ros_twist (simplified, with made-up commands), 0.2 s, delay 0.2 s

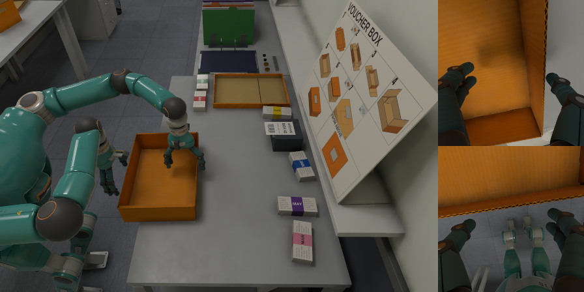R 409 37 65, 12 1 -99, -8 -100 -2, 108, tips 0 -63 145, 12 62 147, -12 62 146. L 637 92 67, 7 -13 -99, 97 -22 10, 109, tips 0 63 146, 12 -63 147, -12 -62 147. Base. Camera 772 -595 871, -1 70 -72, 100 1 -1

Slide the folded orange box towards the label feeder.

right_twist: {linear: {x: 0.064, y: 0.048, z: -0.003}, angular: {x: 0.03, y: -0.11, z: 0.00}}
right_gripper: {position: 0.108}
right_thumb: {thumb_x: 0.000, thumb_y: 0.000, thumb_z: 0.000}
right_index: {index_x: 0.000, index_y: 0.000, index_z: 0.000}
right_middle: {middle_x: 0.000, middle_y: 0.000, middle_z: 0.000}
left_twist: {linear: {x: 0.010, y: 0.045, z: -0.001}, angular: {x: 0.00, y: 0.00, z: 0.00}}
left_gripper: {position: 0.109}
left_thumb: {thumb_x: 0.000, thumb_y: 0.000, thumb_z: 0.000}
left_index: {index_x: 0.000, index_y: 0.000, index_z: 0.000}
left_middle: {middle_x: 0.000, middle_y: 0.000, middle_z: 0.000}
cmd_vel: {linear: {x: 0.000, y: 0.000}, angular: {z: 0.00}}
